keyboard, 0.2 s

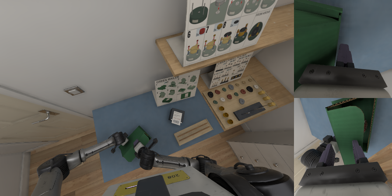R -57 755 -56, -34 88 33, 63 47 -61, 49. L -193 900 -17, 0 100 0, -72 0 69, 0. Base. Head -12 69. Camera 974, 0 93 36, 100 0 0

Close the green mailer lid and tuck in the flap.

R> f17 w1 i4 j4 x1 L> f1
